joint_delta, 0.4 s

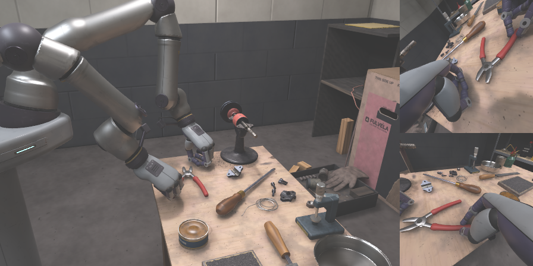R joints -52 90 67 83 -17 -38, 394 351 16, -14 43 -89, 99 14 -9, 0, tips 16 38 136, 23 57 138, 6 32 79, -11 28 71. L joints 56 49 123 -36 -35 -23, 331 536 -10, 0 0 -100, -100 -5 0, 0, tips 18 -43 111, 23 -55 112, 5 -34 94, -11 -30 84. Camera 970 -212 558, -59 70 -41, 76 64 -1

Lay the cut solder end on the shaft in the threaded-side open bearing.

R499502498502499500500t514531486i498467480m500500500r500500500 L499499502501500499500t500499500i500502499m500503492r500502492
